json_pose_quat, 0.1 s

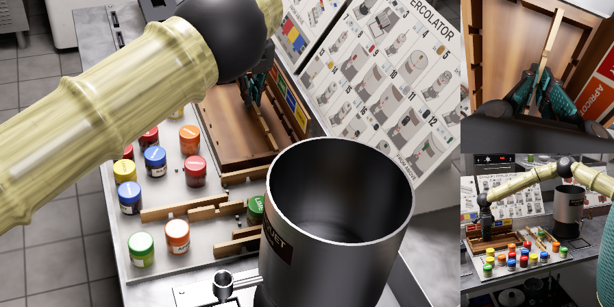R 895 104 50, 0 0 -100, 94 -35 0, 7. Camera 232 -666 842, 45 56 -69, 80 -60 2
{"arm": {"position": [0.895, 0.104, 0.050], "rotation": [0.002, 0.823, 0.568, 0.001], "gripper": 0.007}}

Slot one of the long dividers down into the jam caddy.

{"arm": {"position": [0.895, 0.104, 0.048], "gripper": 0.018}}
